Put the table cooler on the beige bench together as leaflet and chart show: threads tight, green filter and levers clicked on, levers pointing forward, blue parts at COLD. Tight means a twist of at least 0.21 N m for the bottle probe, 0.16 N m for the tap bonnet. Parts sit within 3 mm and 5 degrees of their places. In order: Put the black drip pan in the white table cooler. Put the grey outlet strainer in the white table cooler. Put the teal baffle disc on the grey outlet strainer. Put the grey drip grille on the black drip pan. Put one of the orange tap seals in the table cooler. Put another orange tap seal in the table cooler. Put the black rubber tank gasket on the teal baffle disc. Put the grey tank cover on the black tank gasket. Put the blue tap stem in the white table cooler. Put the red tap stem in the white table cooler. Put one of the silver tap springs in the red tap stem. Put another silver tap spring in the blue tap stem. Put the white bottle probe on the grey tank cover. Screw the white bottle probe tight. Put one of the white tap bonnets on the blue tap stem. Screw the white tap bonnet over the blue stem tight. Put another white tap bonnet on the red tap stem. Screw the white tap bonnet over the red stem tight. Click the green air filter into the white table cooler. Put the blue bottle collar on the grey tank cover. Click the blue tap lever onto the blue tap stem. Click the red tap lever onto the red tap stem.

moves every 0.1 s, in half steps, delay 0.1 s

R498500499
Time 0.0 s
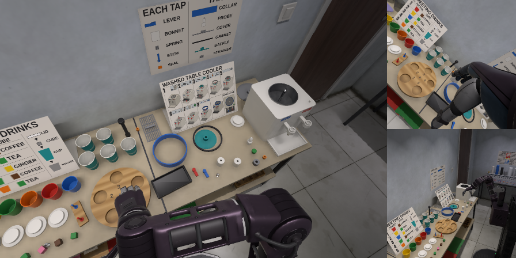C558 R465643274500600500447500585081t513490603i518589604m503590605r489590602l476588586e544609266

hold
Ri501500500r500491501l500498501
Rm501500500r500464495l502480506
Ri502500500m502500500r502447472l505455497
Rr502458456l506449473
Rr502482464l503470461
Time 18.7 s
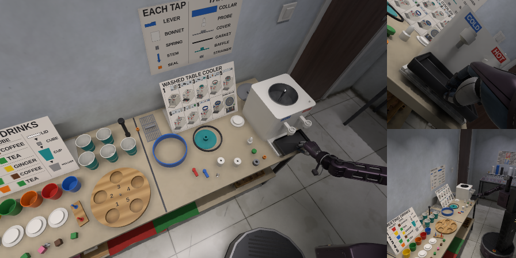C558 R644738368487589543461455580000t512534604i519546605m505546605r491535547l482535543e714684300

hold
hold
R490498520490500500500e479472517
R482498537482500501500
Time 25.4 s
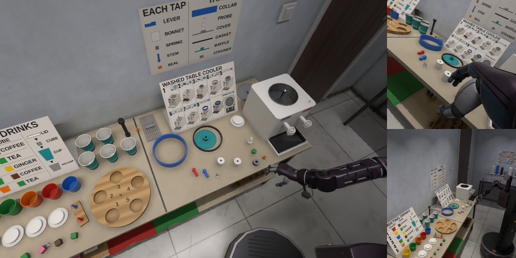C558 R592719321466594494439483577048t513509604i520569605m505570605r491533555l482533550e687666313

B537481534
B546478542
R502502504 B550476547
B551475547
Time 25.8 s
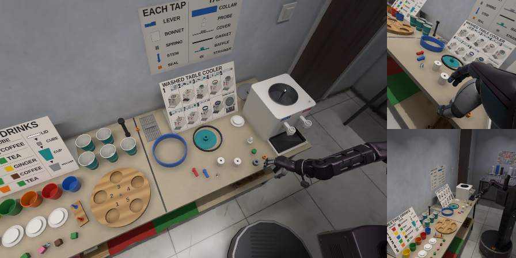C558 R592719332466594491432483571048t513509604i520569605m505570605r491533555l482533550e688666333

B549476545
B541480538
B531485529
B519491518
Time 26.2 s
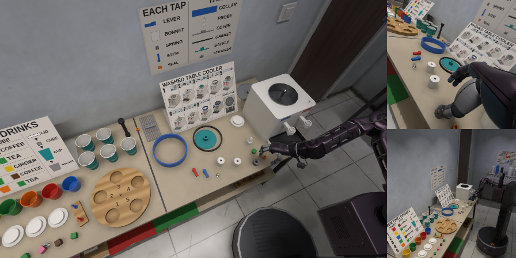C558 R591719347468594486423483561048t513509604i520569605m505570605r491533555l482533550e685666361

hold
hold
R498532503 B500500500
R497566518500498500500
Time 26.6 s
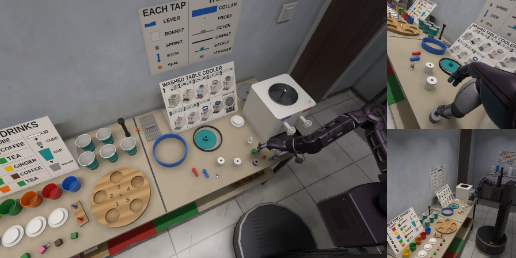C558 R589719350469594485421483559048t513509604i520569605m505570605r491533555l482533550e683666367

R497578520
R497560508
R498534499
R500512497
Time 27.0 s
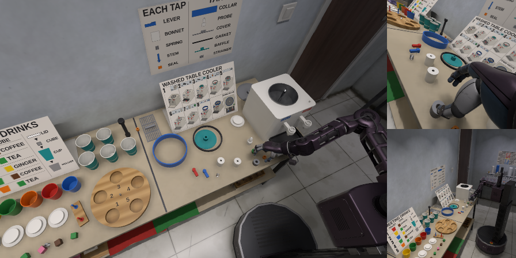C558 R589732353469594484420483558048t513509604i520569605m505570605r491533555l482533550e683677368

hold
hold
hold
R496522502e496514499
